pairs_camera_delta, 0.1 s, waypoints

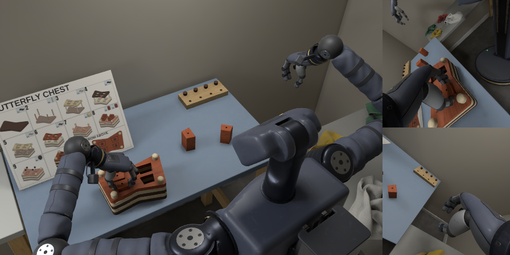R 353 -164 1436, -1 71 71, -50 -62 61, 32, tips 15 23 124, 23 70 126, 6 71 125, -10 40 66, -22 39 60. L -217 180 1307, 0 70 71, -93 26 -26, 36, tips 14 -20 124, 23 -69 125, 6 -72 126, -10 -43 56, -22 -42 51. Base. Camera 1147, 1 -71 -71

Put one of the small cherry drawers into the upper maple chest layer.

R: position x=+0 y=+0 z=+0 rotation rx=+0.1 ry=+0.0 rz=-0.2 grip=+1 index index_x=+0 index_y=+1 index_z=+0 ring ring_x=+0 ring_y=+0 ring_z=+0 little little_x=+0 little_y=+0 little_z=-1 | L: position x=+0 y=-6 z=-6 rotation rx=-0.3 ry=-0.2 rz=+0.2 grip=+10 thumb thumb_x=+0 thumb_y=+6 thumb_z=+0 index index_x=+0 index_y=-7 index_z=+0 middle middle_x=+0 middle_y=-6 middle_z=+0 ring ring_x=+0 ring_y=+0 ring_z=+1 little little_x=+0 little_y=+0 little_z=+0 | base forward=+0 left=+0 turn_left=+0.0
